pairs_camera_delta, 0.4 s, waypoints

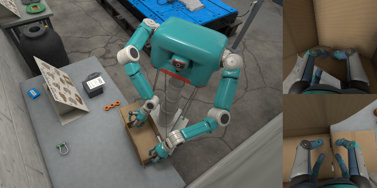R -45 183 1157, -50 63 60, 35 -49 80, 46, tips 0 -31 123, 29 0 124, 0 29 123, -29 0 124. L 69 367 1051, -52 65 56, 27 -49 83, 12, tips 0 14 116, 14 0 119, 0 -12 119, -11 0 119. Base. Camera 1953, 5 -59 -80

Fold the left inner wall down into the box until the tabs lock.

R: position x=+22 y=-25 z=-40 rotation rx=-1.1 ry=-11.6 rz=-10.0 grip=-7 thumb thumb_x=+0 thumb_y=+6 thumb_z=+0 index index_x=-5 index_y=+0 index_z=-1 middle middle_x=+0 middle_y=-4 middle_z=+0 ring ring_x=+6 ring_y=+0 ring_z=-1 | L: position x=+0 y=+0 z=+1 rotation rx=+0.2 ry=+0.0 rz=+0.0 grip=-12 thumb thumb_x=+0 thumb_y=-12 thumb_z=-8 index index_x=-31 index_y=+0 index_z=-26 middle middle_x=+0 middle_y=+30 middle_z=-27 ring ring_x=+30 ring_y=+0 ring_z=-27 | base forward=-1 left=+0 turn_left=+0.0
